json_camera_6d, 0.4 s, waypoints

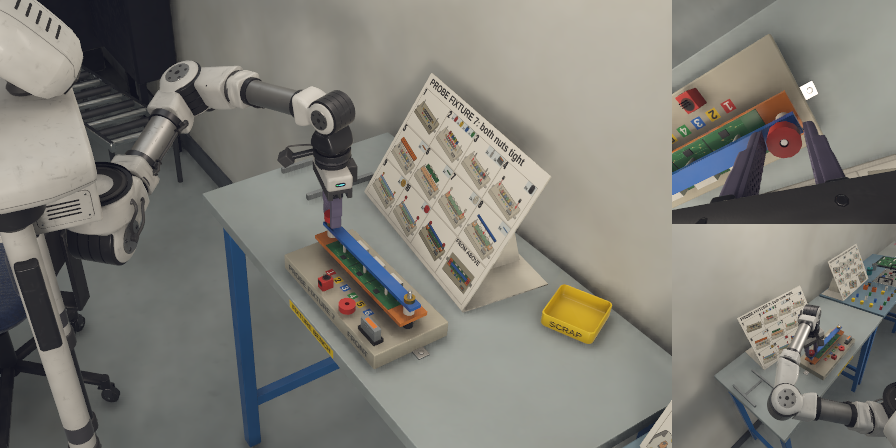R -7 -18 1635, 0 79 61, -27 -59 76, 37. Base. Camera 1097, 0 -79 -61
{"arm": {"position": [-0.007, -0.018, 1.635], "rotation": [-0.962, 0.167, -0.216, -0.273, -0.586, 0.763], "gripper": 0.037}, "base": [0.000, 0.000, 0.000]}

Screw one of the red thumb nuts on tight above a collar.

{"arm": {"position": [-0.007, -0.018, 1.635], "rotation": [-0.360, 0.571, -0.738, -0.933, -0.216, 0.289], "gripper": 0.037}, "base": [0.000, 0.000, 0.000]}
